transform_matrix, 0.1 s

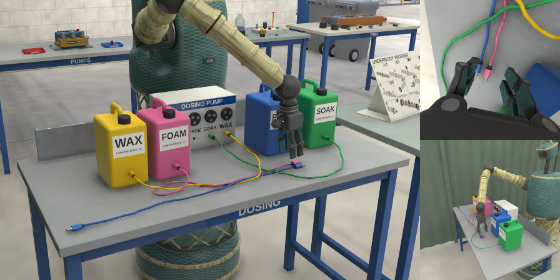R 778 -12 66, 1 14 -99, -100 9 0, 56. Base. Camera 2029 -1114 719, -80 49 -35, 52 85 1
matrix: -0.087 -0.996 0.008 0.778 -0.986 0.087 0.140 -0.012 -0.140 0.004 -0.990 0.066; gripper: 0.056
base: 0.000 0.000 0.000

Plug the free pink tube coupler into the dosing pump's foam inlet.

matrix: -0.078 -0.997 0.007 0.776 -0.987 0.079 0.140 -0.023 -0.140 0.004 -0.990 0.062; gripper: 0.016
